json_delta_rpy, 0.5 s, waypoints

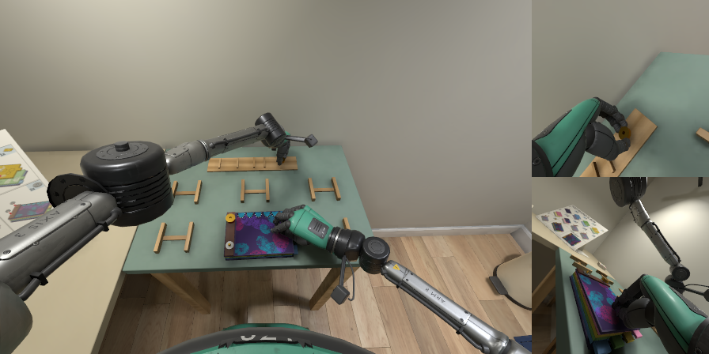R 360 -33 37, 35 55 -75, 38 65 66, 0, tips 14 49 121, 23 53 126, 3 52 126, -13 47 122, -27 49 109. L 630 -52 22, 0 2 -100, -96 28 1, 16, tips 15 -30 125, 24 -62 125, 6 -59 125, -10 -40 58, -21 -40 53. Base. Head 0 48. Camera 96 0 564, 64 0 -77, 0 -100 0

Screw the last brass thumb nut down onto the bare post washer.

{"right": {"position": {"x": 0.5, "y": -1.2, "z": -11.4}, "rotation": {"roll": -0.7, "pitch": 1.0, "yaw": -0.1}, "thumb": {"thumb_x": 1.7, "thumb_y": -1.2, "thumb_z": 1.1}, "index": {"index_x": -1.7, "index_y": -8.8, "index_z": -3.0}, "middle": {"middle_x": 0.7, "middle_y": -6.2, "middle_z": -2.1}, "ring": {"ring_x": 0.0, "ring_y": -0.1, "ring_z": 0.0}, "little": {"little_x": 0.0, "little_y": -0.1, "little_z": 0.0}}, "left": {"position": {"x": -21.1, "y": 11.1, "z": 49.9}, "rotation": {"roll": -0.3, "pitch": 0.0, "yaw": 2.7}, "grip": 0.01, "thumb": {"thumb_x": 2.0, "thumb_y": -16.2, "thumb_z": -4.6}, "index": {"index_x": -1.1, "index_y": 7.6, "index_z": -2.3}, "middle": {"middle_x": -0.3, "middle_y": 6.6, "middle_z": -2.6}, "ring": {"ring_x": -0.5, "ring_y": -1.0, "ring_z": -1.2}, "little": {"little_x": 0.2, "little_y": -0.6, "little_z": -0.9}}, "base": {"forward": 0.0, "left": 0.1, "turn_left": 0.0}, "head": {"pan": -0.2, "tilt": -0.1}}
